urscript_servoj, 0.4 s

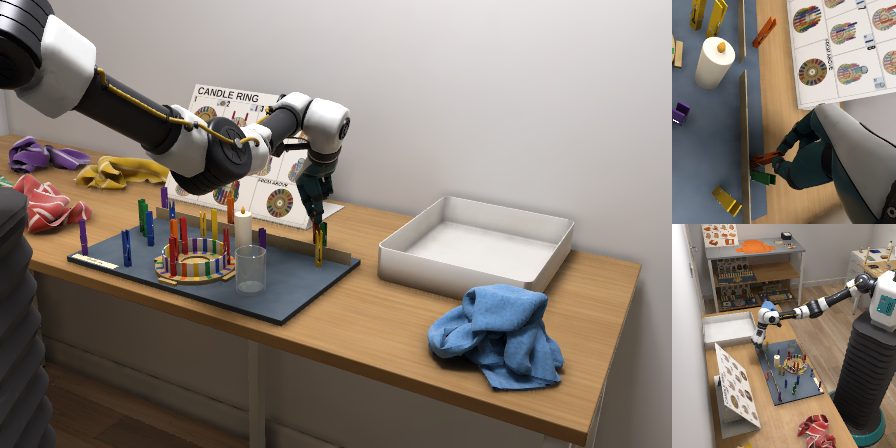R joints 38 38 54 43 -73 -49, 520 -556 90, -11 -20 -97, 91 38 -18, 0, tips 15 39 123, 16 57 124, 7 44 65, -9 41 57, -21 40 52. Torso joints 461. Base. Camera -816 -521 586, 93 -5 -36, -4 -100 3
servoj([0.6613, 0.6629, 0.9392, 0.7571, -1.2775, -0.8523])
rq_move(255)
set_thumb([0.015, 0.039, 0.123])
set_index([0.016, 0.057, 0.124])
set_middle([0.007, 0.044, 0.065])
set_ring([-0.009, 0.041, 0.057])
set_little([-0.021, 0.040, 0.052])
set_torso([0.461])
set_base([0.000, 0.000, 0.0000])

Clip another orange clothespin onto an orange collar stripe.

servoj([0.6610, 0.6901, 1.0226, 0.7677, -1.3478, -0.8043])
rq_move(254)
set_thumb([0.017, 0.049, 0.119])
set_index([0.018, 0.045, 0.120])
set_middle([0.007, 0.045, 0.062])
set_ring([-0.010, 0.042, 0.057])
set_little([-0.021, 0.041, 0.051])
set_base([0.000, 0.000, 0.0003])
